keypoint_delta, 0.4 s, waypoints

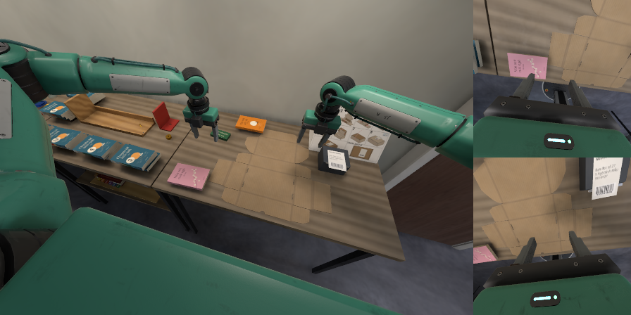R 280 468 465, -5 100 1, 96 5 -28, 69. L -117 456 482, 4 100 -2, 96 -4 -29, 71. Base. Camera 711, 0 77 64, 100 0 0

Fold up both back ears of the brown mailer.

R540566491507498500484501507 L557564539494499504517501497 B500500500
